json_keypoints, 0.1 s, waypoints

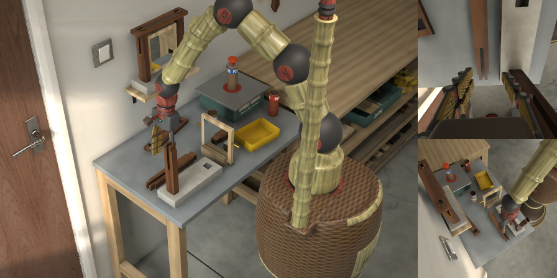R 576 105 138, 1 14 -99, -100 8 0, 58. Camera -521 1245 1485, 48 -61 -63, -79 -61 0
{"arm": {"points": [574.8, 88.5, 256.5, 614.9, 102.3, 137.6, 536.7, 108.6, 137.8]}}

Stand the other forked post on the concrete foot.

{"arm": {"points": [586.4, 125.7, 246.0, 624.2, 109.9, 126.6, 546.0, 116.2, 126.8]}}
